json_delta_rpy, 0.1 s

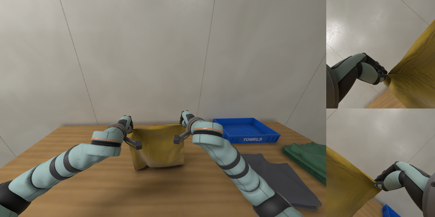R 577 -86 333, 61 10 -79, 79 5 61, 0, tips 12 33 105, 18 42 105, 4 45 107. L 561 150 318, 61 4 -79, -79 -5 -61, 0, tips 12 -30 105, 19 -41 105, 4 -42 107. Base. Head 0 18. Camera 154 1 606, 91 0 -42, 0 -100 0

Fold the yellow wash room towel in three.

{"right": {"position": {"x": -6.1, "y": -0.5, "z": -5.9}, "rotation": {"roll": 0.1, "pitch": 0.3, "yaw": 0.0}}, "left": {"position": {"x": -5.6, "y": -0.4, "z": -6.0}, "rotation": {"roll": 0.0, "pitch": 0.2, "yaw": 0.0}}}
